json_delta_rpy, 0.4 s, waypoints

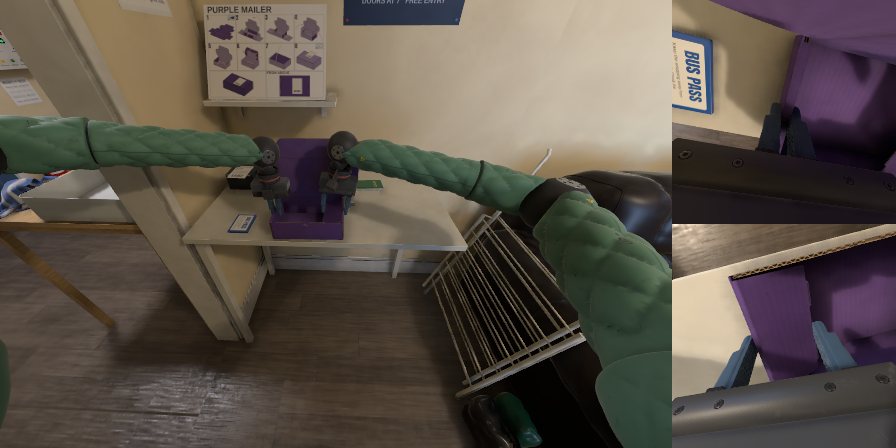R 766 40 74, 0 11 -99, -2 99 11, 64. L 764 239 57, 1 -1 -100, 2 -100 1, 9. Base. Camera 148 5 500, 78 4 -62, 5 -100 0

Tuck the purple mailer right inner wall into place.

{"right": {"position": {"x": 0.2, "y": -1.7, "z": -8.5}, "rotation": {"roll": -6.4, "pitch": 0.0, "yaw": 0.0}, "grip": 0.58}, "left": {"position": {"x": 0.1, "y": 0.9, "z": -6.8}, "rotation": {"roll": 0.2, "pitch": 0.1, "yaw": 0.0}, "grip": 0.07}}
